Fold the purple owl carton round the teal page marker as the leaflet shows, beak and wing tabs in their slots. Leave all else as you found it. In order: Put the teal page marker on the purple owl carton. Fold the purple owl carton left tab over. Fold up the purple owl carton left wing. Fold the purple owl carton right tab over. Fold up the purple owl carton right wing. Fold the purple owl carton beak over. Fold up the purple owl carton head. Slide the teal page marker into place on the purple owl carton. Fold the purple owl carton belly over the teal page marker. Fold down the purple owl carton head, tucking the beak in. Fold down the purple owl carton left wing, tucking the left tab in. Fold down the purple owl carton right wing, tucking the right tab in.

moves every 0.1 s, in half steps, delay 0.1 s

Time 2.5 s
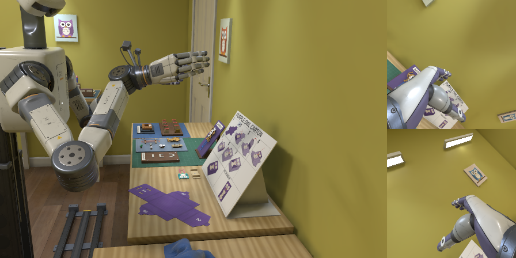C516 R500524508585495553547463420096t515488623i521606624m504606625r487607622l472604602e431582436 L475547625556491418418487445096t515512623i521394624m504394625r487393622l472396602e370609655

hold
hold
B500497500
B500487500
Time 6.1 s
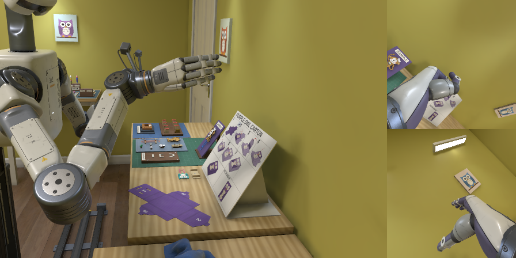C516 R506524473585495552547463420096t515488623i521606624m504606625r487607622l472604602e437582401 L481547590556491418417487445000t538436587i517444627m505453590r489455591l471453589e376609620

Lt491511496m501502493
Lt496503496i501503499m500500495l501500494
Rm500499500 Lt497501497m500500496
Ri498500500m500485500r500492501l500499501 Lt497501498
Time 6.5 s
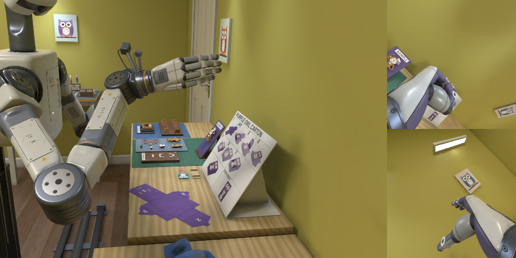C516 R506524473585495552547463420096t515488623i521606624m504606625r487607622l472604602e437582401 L481547590556491418417487445000t524455582i517451625m506456576r490460566l477461560e376609620

Ri496500500m500453485r500462496l502480507
Ri495500500m501445465r502437471l505448498 Lt499501499
Rm502457453r502446450l507437471
Ri498500500m502481463r502472451l505457452
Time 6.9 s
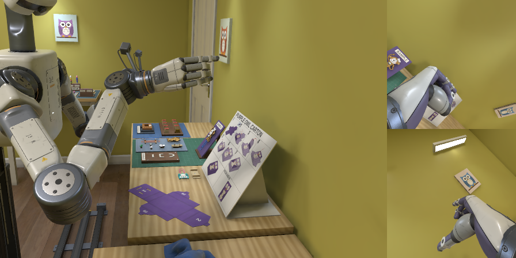C516 R506524473585495552547463420077t515488623i517605624m505554602r488554607l475567607e437582401 L481547590556491418417487445000t521456580i518452625m506456574r490460566l478461560e376609620

Rr501495472l502486460
Rl500500482
Rr500501497l500501496
Rr500500498l501500498
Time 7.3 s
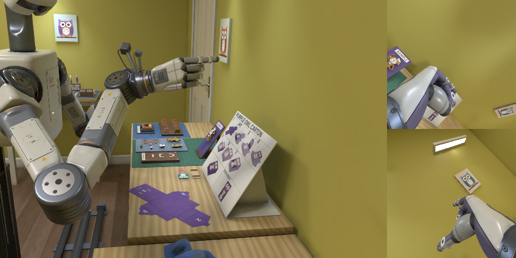C516 R506524473585495552547463420072t515488623i516605624m506543574r490540567l478539561e437582401 L481547590556491418417487445000t521456580i518452625m506456574r490460566l478461560e376609620

L502502498506500499500
L507506495513500496500e495488517
L511512492521500494500e489476530
L515520491531500493500e484466539
L516526489541500491500e482456548
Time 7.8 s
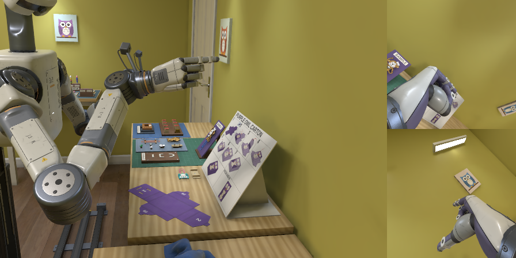C516 R506524473585495552547463420072t515488623i516605624m506543574r490540566l479539560e437582401 L482549589556497417417494444000t521456580i518452625m506456574r490460566l478461560e375607623

L516536489549500488500e477444555
L517546491557502486500e474434559
L513558496563504487500e472424560
L507568503567506487500e469414558
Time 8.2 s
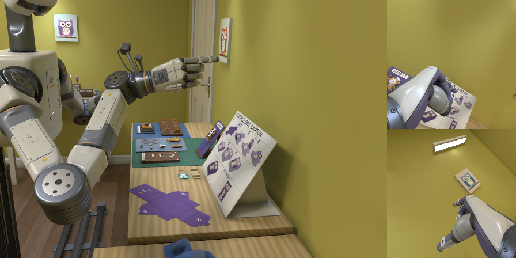C516 R506524473585495552547463420072t515488623i516605624m506543574r490540566l479539560e437582401 L486557587556520420417519447000t521456580i518452625m506456574r490460566l478461560e371596634

L500576512569508486500e467406556
L492580522571510486500e468400550
L483582533569512488500e469396542
L473584543567514491500
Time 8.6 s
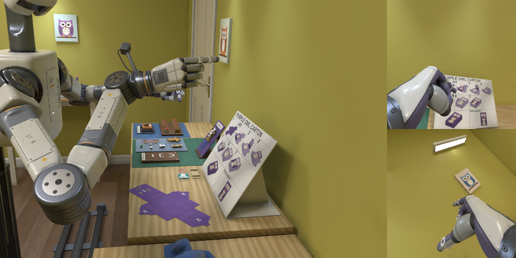C516 R506524473585495552547462420072t515488623i516605624m506543574r490540566l479539560e437582401 L486573589556550434419549468000t521456580i518452625m506456574r490460566l478461560e365577645

L464578549563516491500
L458570554559516492500
L457560556554516495500
L456550552546514496500
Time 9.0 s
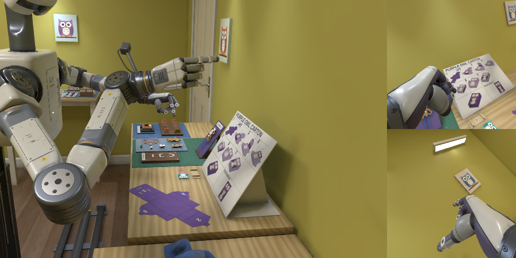C516 R506524473585495552547462420072t515488623i516605624m506543574r490540566l479539560e437581401 L479590600555572457421562503000t521456580i518452625m506456574r490460566l478461560e359556651

L459538547538512498500
L462530539530510499500
L472518529520508501500
L485510517510506500500
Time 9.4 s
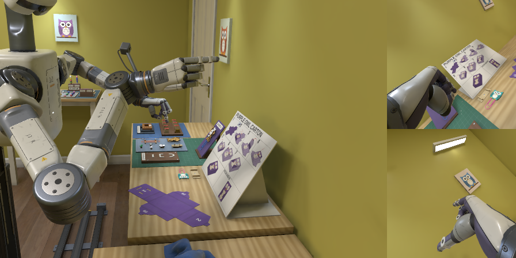C516 R506524473585495552547462420072t515488623i516605624m506543574r490540566l479539560e437581401 L471599611553581475424559528000t521456580i518452625m506456574r490460566l478461560e356542652

hold
hold
hold
hold
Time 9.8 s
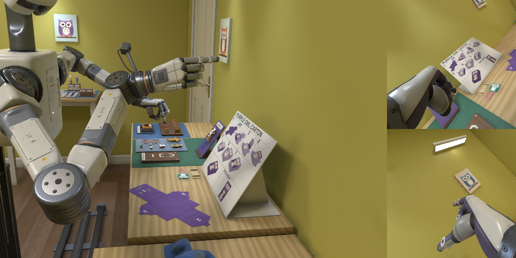C516 R506524473585495552547462420072t515488623i516605624m506543574r490540566l479539560e437581401 L469600613553582477425558532000t521456580i518452625m506456574r490460566l478461560e356539651

R508516509497500507500t500511501i499489501 L498502500
R518534521494500513500t500512501 L498506500
R528552534491498520500t500513501i500487500 L500508500
R532566543488498526500t500509497i500487490e521510529 L502510500
R527576552485496531500t500511491i500487486e524508534 L500512500502500500500
